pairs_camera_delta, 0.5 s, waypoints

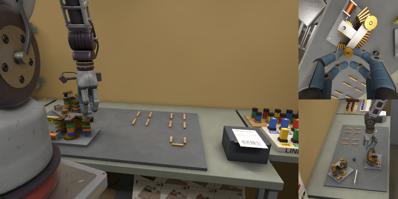R -225 37 764, 0 95 30, -48 -27 84, 20, tips 18 -18 147, 18 18 147, -18 11 144, -18 -8 144. Base. Camera 388, 1 -95 -31

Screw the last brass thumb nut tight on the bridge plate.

position x=-1 y=+6 z=-19 rotation rx=-0.5 ry=+65.1 rz=+20.5 grip=-15 thumb thumb_x=+0 thumb_y=+8 thumb_z=-3 index index_x=+0 index_y=-13 index_z=-4 middle middle_x=+0 middle_y=-2 middle_z=-1 ring ring_x=+0 ring_y=+1 ring_z=+0 | base forward=+0 left=+0 turn_left=+0.0
